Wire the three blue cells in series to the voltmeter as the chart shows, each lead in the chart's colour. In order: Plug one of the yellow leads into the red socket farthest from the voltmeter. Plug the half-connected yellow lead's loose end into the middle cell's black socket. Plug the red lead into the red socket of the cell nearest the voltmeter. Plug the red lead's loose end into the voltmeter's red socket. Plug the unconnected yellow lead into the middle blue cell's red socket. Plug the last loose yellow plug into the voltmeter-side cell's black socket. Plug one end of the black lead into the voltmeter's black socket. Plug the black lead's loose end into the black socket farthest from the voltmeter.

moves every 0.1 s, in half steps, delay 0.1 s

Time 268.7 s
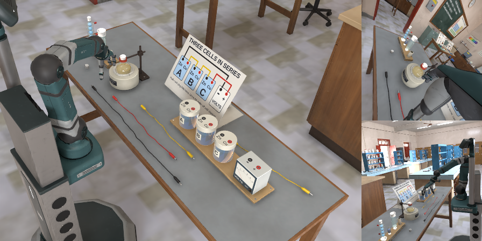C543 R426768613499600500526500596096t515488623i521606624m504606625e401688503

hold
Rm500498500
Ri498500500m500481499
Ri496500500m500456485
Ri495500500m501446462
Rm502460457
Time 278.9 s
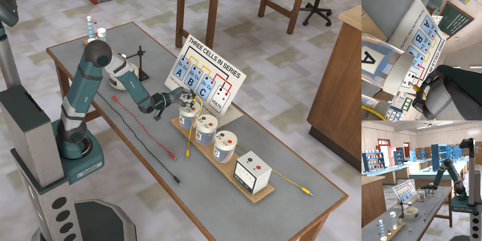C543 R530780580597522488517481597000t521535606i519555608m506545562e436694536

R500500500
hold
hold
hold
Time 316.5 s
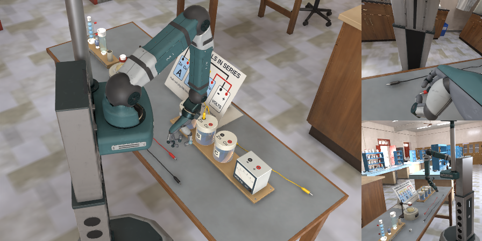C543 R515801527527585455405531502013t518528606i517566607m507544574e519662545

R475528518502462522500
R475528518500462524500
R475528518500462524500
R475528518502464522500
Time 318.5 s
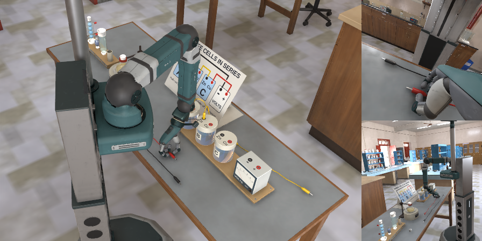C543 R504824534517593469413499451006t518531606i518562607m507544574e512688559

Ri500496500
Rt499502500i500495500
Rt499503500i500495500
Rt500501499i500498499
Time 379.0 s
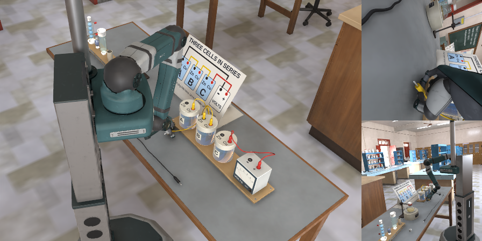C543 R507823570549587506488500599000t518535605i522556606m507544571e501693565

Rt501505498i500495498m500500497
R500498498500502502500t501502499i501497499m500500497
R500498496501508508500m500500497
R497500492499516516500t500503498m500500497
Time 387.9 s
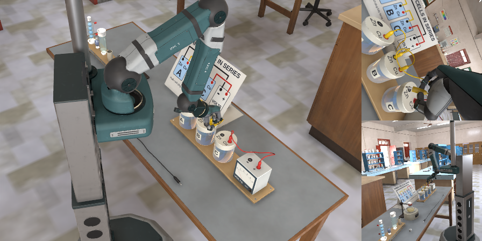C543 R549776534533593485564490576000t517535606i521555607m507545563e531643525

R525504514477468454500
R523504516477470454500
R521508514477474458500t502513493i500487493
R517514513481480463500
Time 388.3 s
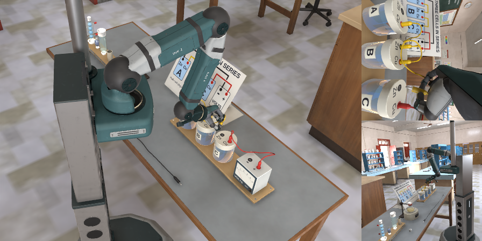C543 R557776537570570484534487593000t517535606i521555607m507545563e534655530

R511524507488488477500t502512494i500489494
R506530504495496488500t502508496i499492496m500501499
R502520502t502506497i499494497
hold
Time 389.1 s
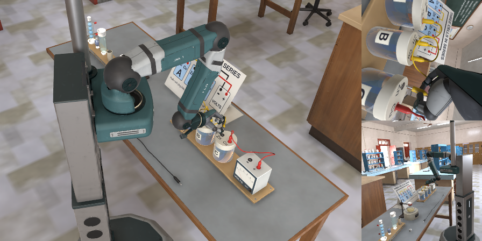C543 R560781539584553486523490597001t517534606i519555608m507546562e536669532

hold
hold
R500502500498498494500
R500504500497496490500
R500504500497496488500
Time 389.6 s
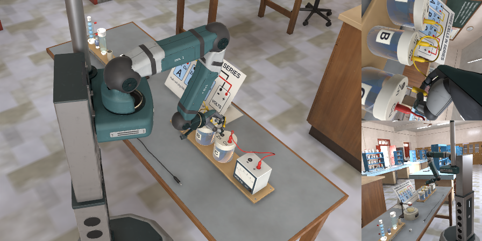C543 R560781539585551486521490597001t517534607i519555608m507546562e536669532

R500506500497496486500
R502508500
R500512500
R500512500
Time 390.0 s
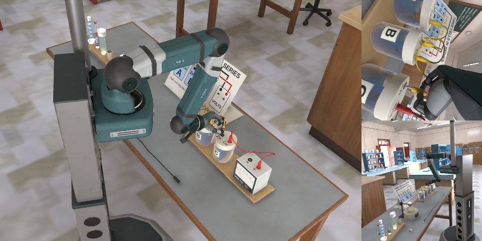C543 R560783540589544487519491598001t517534607i519555608m507546562e537675533

R500510500
R500506500
hold
hold
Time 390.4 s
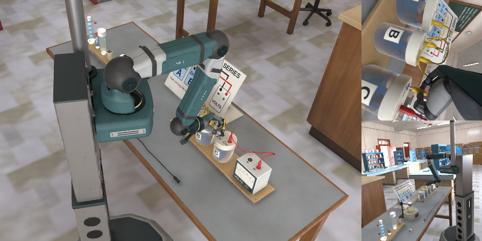C543 R560784540589544487519490598001t517534606i519555608m507546562e537677533

hold
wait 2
R500502500t502510495i502490495m500499501
R500506500t502511495i502489494
R500514500t502512494i502488493
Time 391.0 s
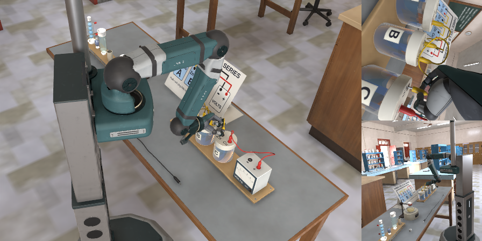C543 R560785540589544487519490598001t517534606i520555608m507545563e537677533

R500520500t502514493i501487492
R500524498t502516491i501485490
R500526498498500500500t503518490i503483489
R500520500t504519488i503482487
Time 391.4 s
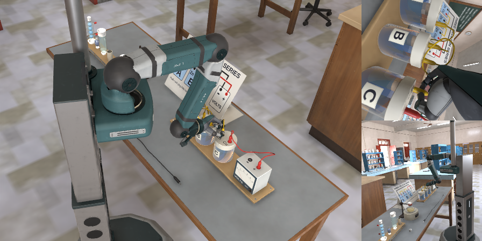C543 R560788540589544487519490598000t515535606i519555608m507545563e537680533

Rt506521488i504480486
hold
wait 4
R500506500t506518490i504483488
R500502500t505508497i501493494m500499505
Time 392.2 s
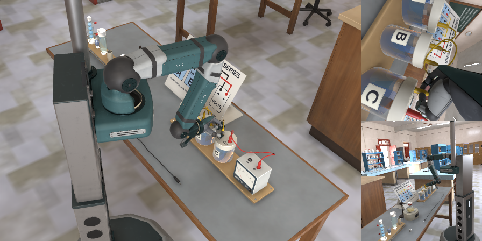C543 R560789540589544487519490598000t513536605i519555608m507545563e537681533

R498498498t504497501i499506499m500501507
R496494498t503493501i498511500m500499509
R490484497500498498500t503492501i499511500
R481472493498498498500i499507501m500499504
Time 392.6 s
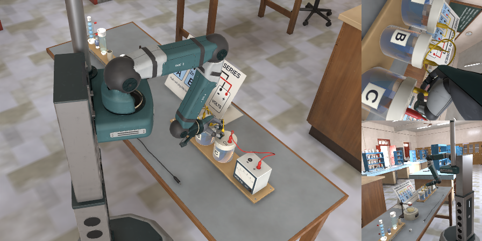C543 R560788540589544487518491598005t517532606i518560607m507544570e537680533

R469466482490498505500t500496500i499504500
R458466471481496509500
R457482457467494516500i500501500
R458502443454494525500
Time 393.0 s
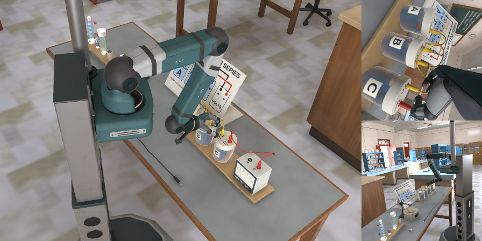C543 R553781536588546486516499599015t517526606i517568607m507543574e536673534

R459512437450492530500
R461516437450488534500
R462518443450484536500
R466520448455482537500
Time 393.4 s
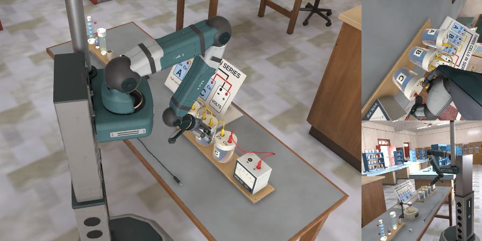C543 R544783523579556474505536593015t517525606i517568608m507543574e536660528

R473524458459478537500
R478528468461474539500
R480530477465470541500
R485532485469466540500
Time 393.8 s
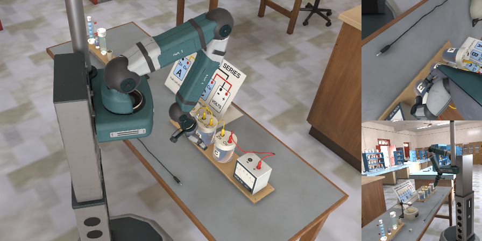C543 R537789513568565467477562575015t517525606i517568608m507543574e536651523

R490534495471464540500
R492536501475462542500
R492536503479460542500
R488536503481460542500
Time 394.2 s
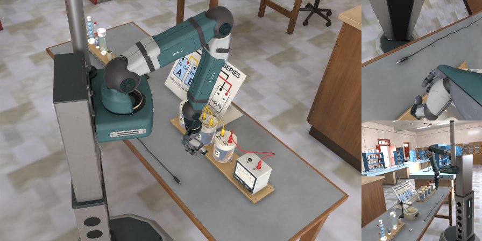C543 R533797512556576468441564549015t517525606i517568608m507543574e536651523

R484534499485462541500
R479530493489464539500
R473526488493466537500
R469524486495470534500
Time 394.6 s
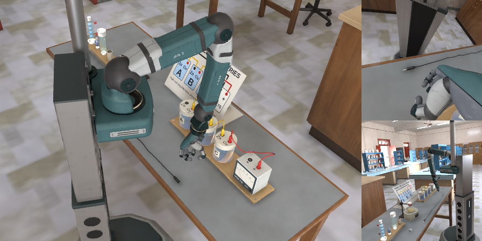C543 R529804511540587473414546520015t517525606i517568608m507543574e537657525

R462522481498470532500
R456520477501472534500
R452520473503472534500
R450520472506474534500
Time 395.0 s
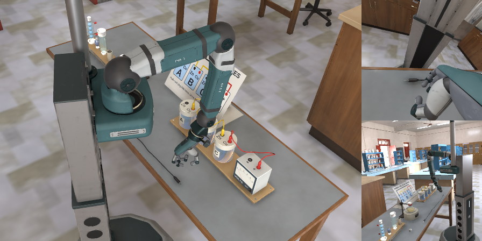C543 R520809508522595478403522498015t517525606i517568608m507543574e540666524

R458516475506482528500
R471510482504488522500
R485506493503494512500
R494502498
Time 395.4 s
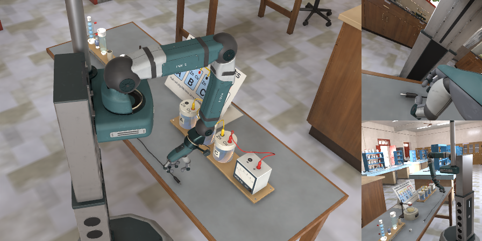C543 R510813502504599484401501483015t517525606i517568608m507543574e542673521

R498500500500500500500
hold
hold
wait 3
R502518500
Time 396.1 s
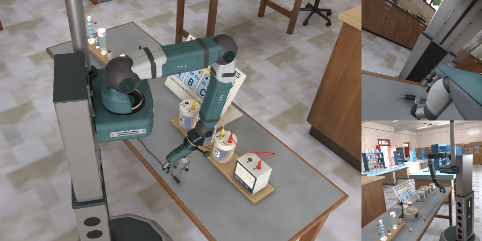C543 R510813502503599485402500482015t517525606i517568608m507543574e542674521

R502534498500502500500
R502540498
R500540498t500505500i500495500
R500532498
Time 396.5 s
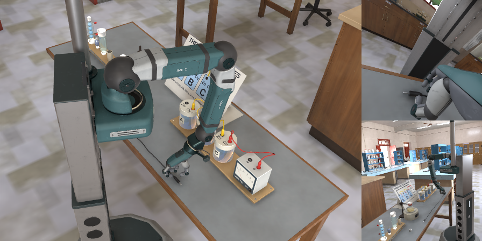C543 R510820502502599484401500483015t517526606i517568608m507543574e543680521

R500522498i501495500
R500512500i501495500
Rt501501500i501495500
Rt500502500i500495500
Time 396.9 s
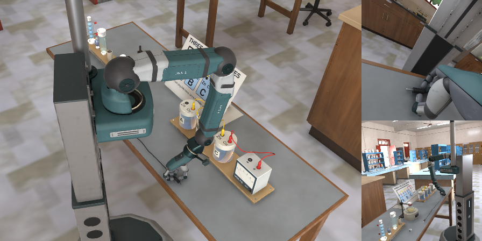C543 R510825502502599485401500483007t517531606i518561608m507543574e543685520

Rt500503500i500495500
Rt500504500i500495500
Rt500501499i500498499
Rt501506496i501494495m500500498
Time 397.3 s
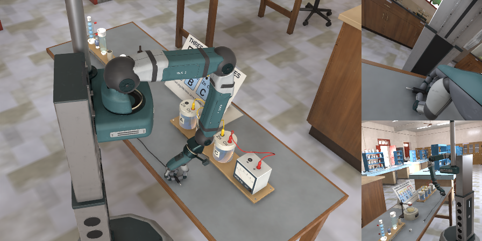C543 R510824502502599485401500483002t517533607i518557609m507543574e543685521

Rt501511494i502490493m500500497
Rt501511494i502490494m500500497
Rt501512495i502489494m500500497
Ri502488494m500500497
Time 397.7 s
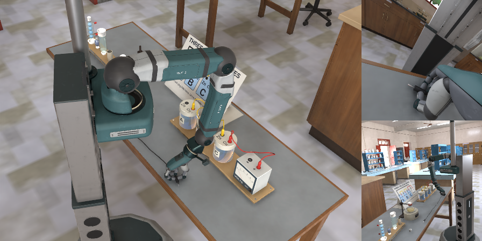C543 R510825502503599485401500483000t518535605i519556606m507543571e543685521

Rm500500497
Rm500500497
hold
Rt503512494m500500497
R500498500
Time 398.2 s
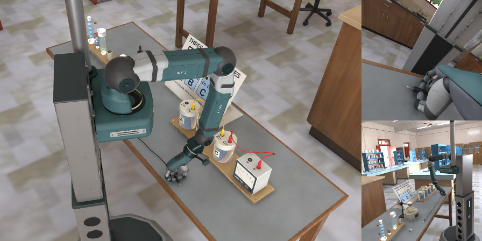C543 R510825502502599485401500483000t517535606i521555607m507543567e543685521

R500494500
R500488500m500501498
R500480498
R500472498
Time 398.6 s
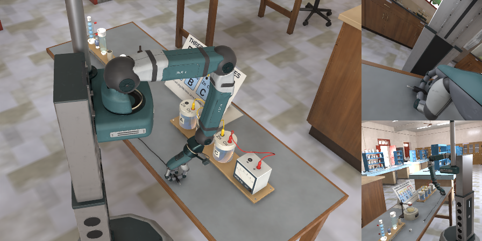C543 R510823502503599485401500483000t518535606i521555607m507544564e543684521

R500462500
R500460500
R500474500
hold
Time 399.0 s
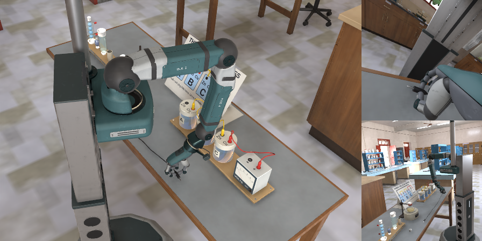C543 R510816502503599485401500483000t518535606i521555607m507544563e543676520

hold
hold
hold
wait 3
R504482502499506492500t504512494i500488493m500501499
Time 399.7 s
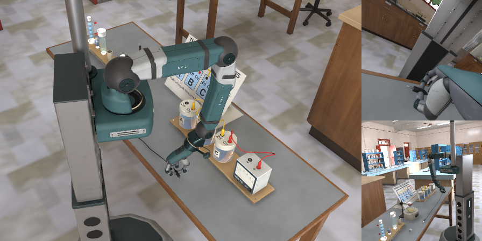C543 R510815502502599485401500483000t518535606i521555607m507544563e543675520

R510460503499510480500
R521438507500518468500
R527422508499524460500i502489494
R533416508503528458500
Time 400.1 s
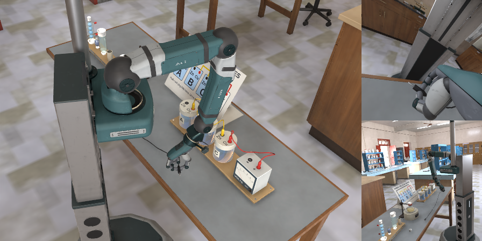C543 R513807502515597483401514491000t520535606i519555607m507545562e541664520

R539418507505530456500
R543426507507534455500i499488492
R547432507511534455500
R552440504513534457500
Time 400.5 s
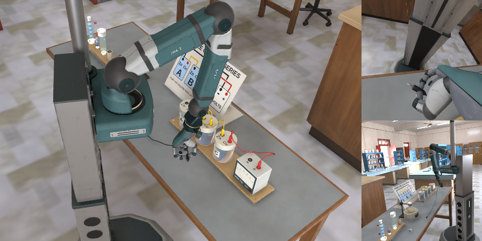C543 R522789504543588480412546514000t520535606i522555608m507545562e534642517

R558448502515536459500
R564460501517534459500
R570470499517534457500
R578484496519534456500
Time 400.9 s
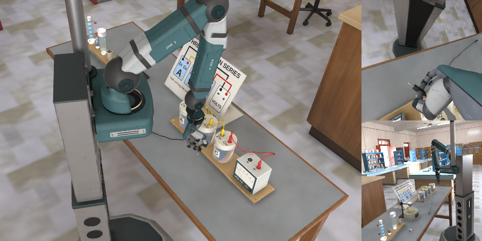C543 R536777505563573475438567541000t520535606i520555608m507545562e528630512

R588494496519532456500
R590502493521530456500
R588508496521528456500
R582510498523526456500
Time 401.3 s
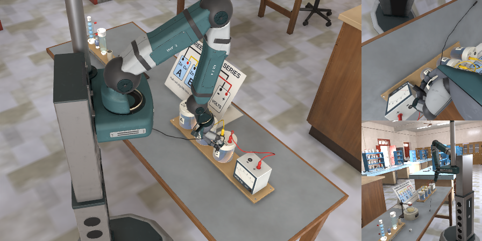C543 R555774504576555467474573563000t520535606i520555608m507545562e532634507

R574510501525524454500
R566510503527520454500
R559510506529518454500
R549508508533516453500
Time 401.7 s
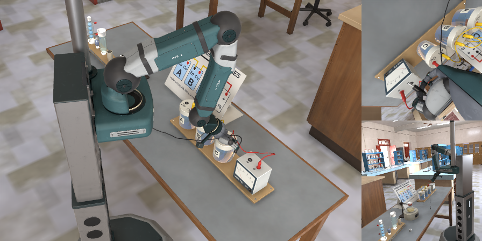C543 R572775504585536461510561578000t520535606i520555608m507545562e540648506

R541508511533514455500
R535510513535510455500t499514493i501487492
R531510514535506455500
R525514514531504462500
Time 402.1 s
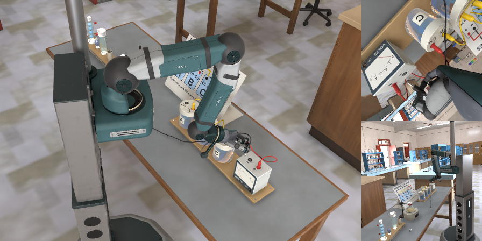C543 R582775506589518458535531588000t520535606i520555608m507545562e545666507

R519518513526502470500
R511526507515500481500
R504530504505500490500
R502520502
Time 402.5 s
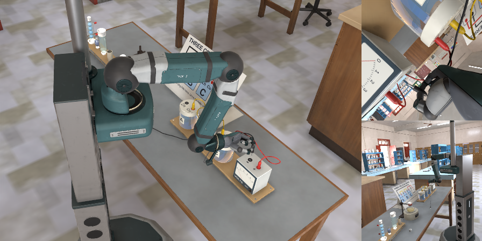C543 R586778508591506458542505591000t518535606i519555608m507545562e547683508

R500508502
hold
hold
hold
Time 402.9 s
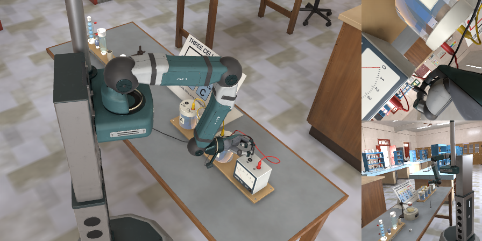C543 R587781508591504458542504591000t518535606i519555608m507545562e546686508

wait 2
R500500496506502502500
R499500492512502505500
R497502490516504505500
R497502490516504505500
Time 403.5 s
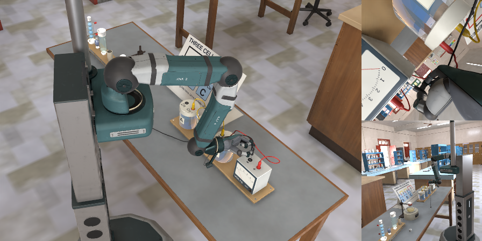C543 R586781508590508458542500591000t518535606i519555608m507545562e547686507

R497500490514504505500
R499500490514504503500
R500506494510502503500
R500510496506502502500
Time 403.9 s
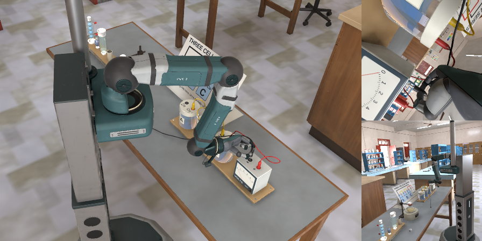C543 R586781506589515457545493589000t518535606i519555608m507545562e547685506

R500512498
R500512498
R500508500
hold
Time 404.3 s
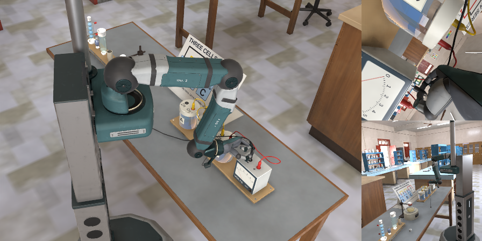C543 R586784505588518456546489588000t518535606i519555608m507545562e547687505

hold
hold
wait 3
R500502500t503519489i504482488m500500501
R500506500t503521487i504480486
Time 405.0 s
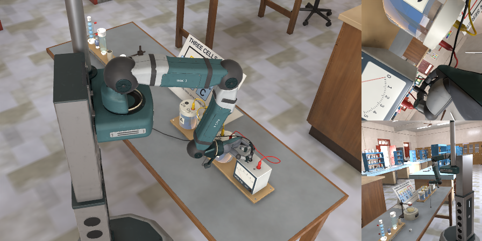C543 R586784505588518456546489588000t518535606i519555608m507545562e547687505

R500514500
R500520500
R500524500
R500526500
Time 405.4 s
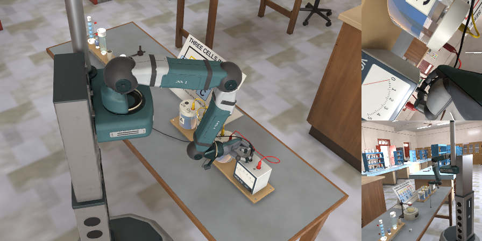C543 R586787505588517456546489588000t517536606i519555608m507545563e547690505

R500520500
hold
hold
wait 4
R500506498t506518490i504482488
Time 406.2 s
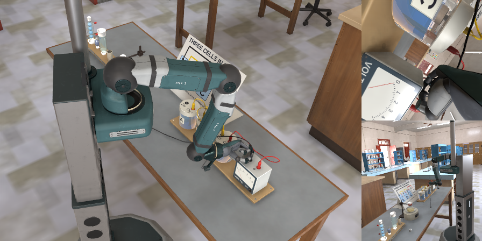C543 R586789505588518457546488588000t514536605i519555608m507545563e546692505

R500500500498500502500t505509496i502492494m500499504
R498494500494500504500t504498501i500504499m499500507
R498488500488498507500t503494503i498508500m500498508
R496484502486498507500t502493502i497508499m500499507
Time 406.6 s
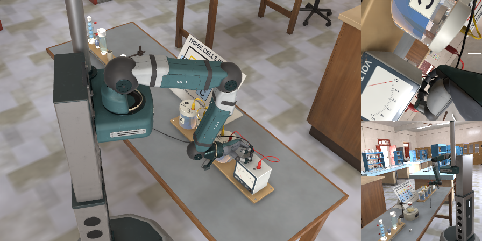C543 R586788505588519456546492589002t517535606i519558608m506545568e547690505

R496482502488498507500i498506500
R498490500t500499499i500502500
Ri500499501
R500500500i500499500
